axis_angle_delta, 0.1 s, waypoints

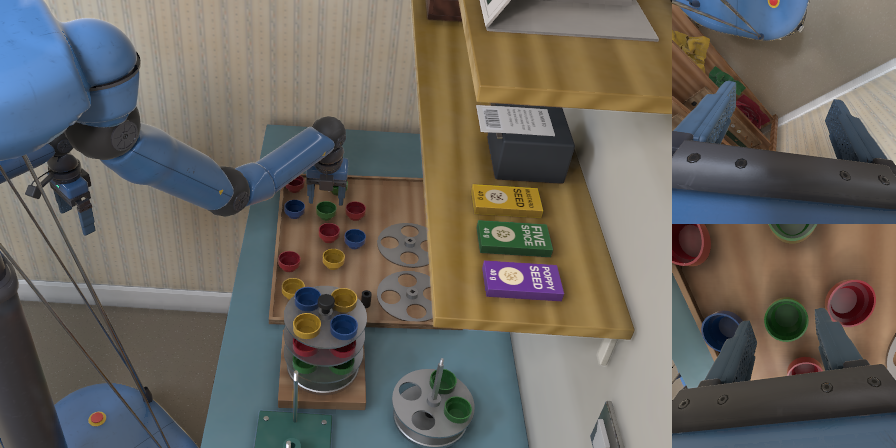R 668 -124 909, 15 14 -98, 68 -73 0, 62. L 181 207 906, 1 0 -100, 0 100 0, 94. Base. Camera -373 -1149 2085, 55 52 -65, 71 -70 5

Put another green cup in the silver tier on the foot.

right position: 0.1 0.0 -0.4; rotation: -0.71 0.67 -0.23 0.9
left position: 0.0 0.0 0.0; rotation: 0.44 -0.89 -0.07 0.3
